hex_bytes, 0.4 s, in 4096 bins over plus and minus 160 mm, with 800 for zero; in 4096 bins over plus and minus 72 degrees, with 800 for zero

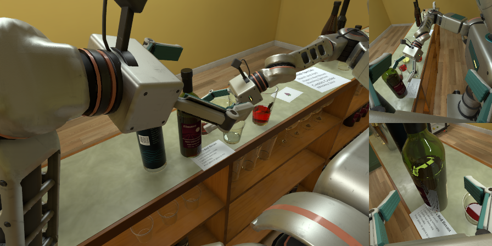R 34 424 622, -86 50 -10, -12 0 99, 129. L 31 164 340, 65 34 68, 61 30 -73, 144. Camera 568, -3 59 81, 100 5 0

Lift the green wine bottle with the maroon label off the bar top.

7FE7FEA178037FF7FD533800800800800800800000
